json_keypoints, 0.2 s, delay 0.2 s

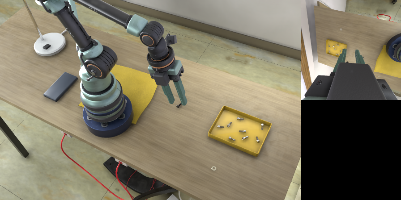R 213 -176 225, 18 -15 -97, -77 60 -23, 28. Camera 76 -762 980, 7 63 -78, 97 -24 -11
{"arm": {"points": [192.1, -158.7, 342.3, 231.8, -190.6, 231.0, 194.8, -161.9, 220.0]}}

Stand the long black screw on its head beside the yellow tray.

{"arm": {"points": [209.4, -121.0, 303.4, 251.5, -129.2, 188.7, 204.2, -134.6, 181.8]}}
